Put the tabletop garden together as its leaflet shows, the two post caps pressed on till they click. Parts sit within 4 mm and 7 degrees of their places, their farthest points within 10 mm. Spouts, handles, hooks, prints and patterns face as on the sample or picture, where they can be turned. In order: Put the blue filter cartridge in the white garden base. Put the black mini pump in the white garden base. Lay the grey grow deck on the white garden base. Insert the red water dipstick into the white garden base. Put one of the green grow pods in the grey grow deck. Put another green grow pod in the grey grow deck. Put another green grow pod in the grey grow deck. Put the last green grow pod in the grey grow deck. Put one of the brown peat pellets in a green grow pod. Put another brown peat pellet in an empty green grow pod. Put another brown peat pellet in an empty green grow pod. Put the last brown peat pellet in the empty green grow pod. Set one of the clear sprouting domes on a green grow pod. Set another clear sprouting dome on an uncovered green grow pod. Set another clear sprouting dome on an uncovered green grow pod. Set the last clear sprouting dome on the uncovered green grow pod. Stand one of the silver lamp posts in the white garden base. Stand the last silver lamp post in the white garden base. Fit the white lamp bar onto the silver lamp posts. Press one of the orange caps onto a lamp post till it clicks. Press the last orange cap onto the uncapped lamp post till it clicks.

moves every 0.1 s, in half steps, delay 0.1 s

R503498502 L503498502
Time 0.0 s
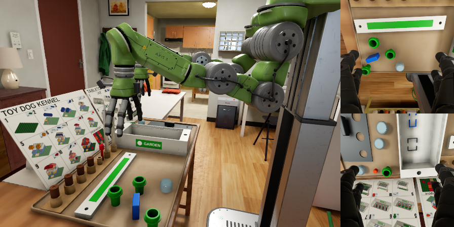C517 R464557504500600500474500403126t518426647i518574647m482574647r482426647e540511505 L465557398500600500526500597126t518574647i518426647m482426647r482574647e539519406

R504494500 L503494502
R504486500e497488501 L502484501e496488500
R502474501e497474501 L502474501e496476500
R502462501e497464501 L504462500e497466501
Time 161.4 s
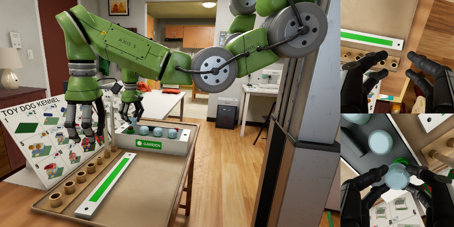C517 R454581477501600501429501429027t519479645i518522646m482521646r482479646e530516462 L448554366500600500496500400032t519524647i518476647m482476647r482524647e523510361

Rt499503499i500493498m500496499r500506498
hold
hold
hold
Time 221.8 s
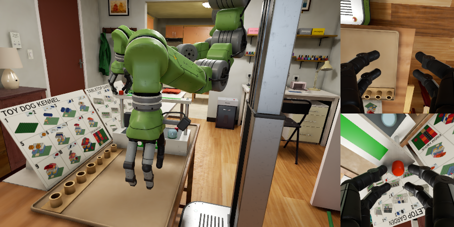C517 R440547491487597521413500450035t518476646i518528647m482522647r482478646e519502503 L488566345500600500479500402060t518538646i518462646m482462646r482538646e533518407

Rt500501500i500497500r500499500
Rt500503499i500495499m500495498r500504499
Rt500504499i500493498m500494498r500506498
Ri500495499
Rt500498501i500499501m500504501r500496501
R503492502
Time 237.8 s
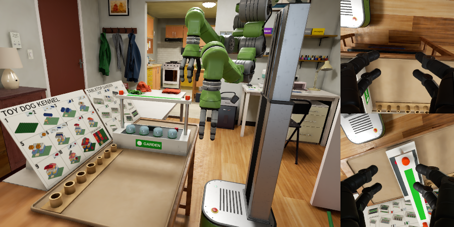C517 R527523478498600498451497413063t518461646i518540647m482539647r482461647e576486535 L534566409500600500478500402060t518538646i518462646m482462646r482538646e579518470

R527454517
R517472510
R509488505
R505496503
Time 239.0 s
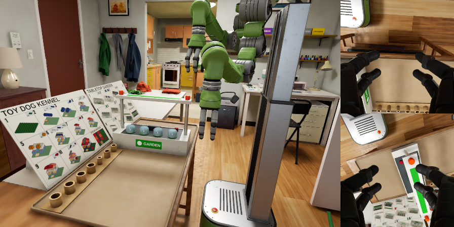C517 R530518480498600498451498413063t518461646i518540647m482539647r482461647e578482537 L534567409500600500478500402060t518538646i518462646m482462646r482538646e579518470

hold
hold
hold
hold
R503498502
done
